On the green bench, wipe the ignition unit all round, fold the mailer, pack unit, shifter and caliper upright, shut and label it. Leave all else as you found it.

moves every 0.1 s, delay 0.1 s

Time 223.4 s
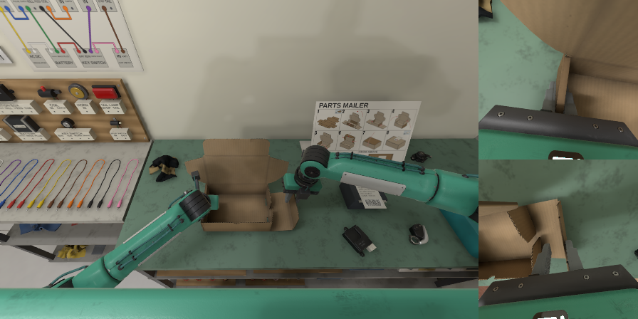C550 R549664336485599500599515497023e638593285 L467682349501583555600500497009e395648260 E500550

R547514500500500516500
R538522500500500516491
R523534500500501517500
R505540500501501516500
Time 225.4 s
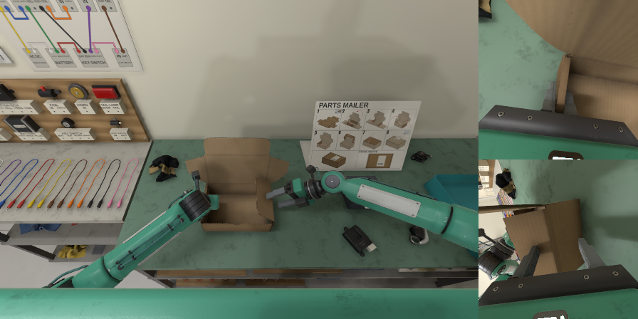C550 R526667337421561507561579498071e636606277 L467682349501583555600501497009e395648261 E500550

R485505505505505483500
R492509506506506477491
R497511508508507474500
R498513510510507474490
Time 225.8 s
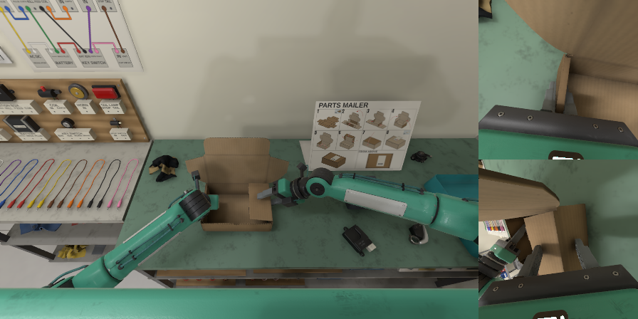C550 R521670340445581520582557498057e631604286 L467682349501583555600501497009e395648261 E500550

R501517511511506474490
R503519512512505475490e472514519 L500513500
R508521510511504474472e472512519
R508518509510503476480e473512517
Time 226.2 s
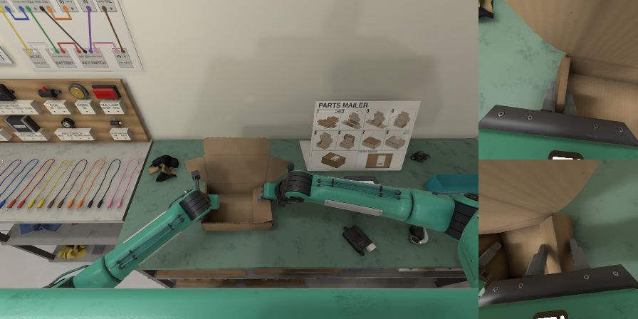C550 R523676344476590535596527498030e621609294 L467682349500583555600501498009e395648261 E500550

R504513509509502485500
R503511510509501492496
R503507508509501495500
R503504508509501495500
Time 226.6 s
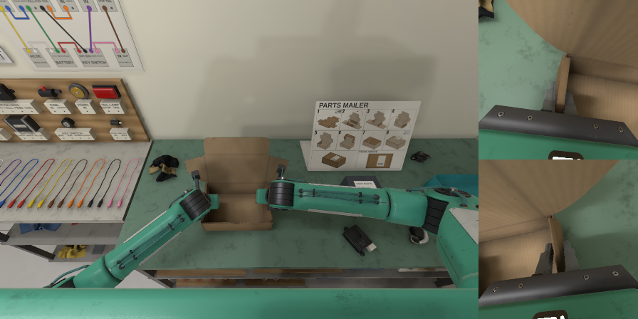C550 R525678346495588547600507497018e615612297 L467681349500583555600501498009e395648261 E500550

R503503509508500495500
R504502508507500495497
R504502506505501497500 L501513500504502500500
hold
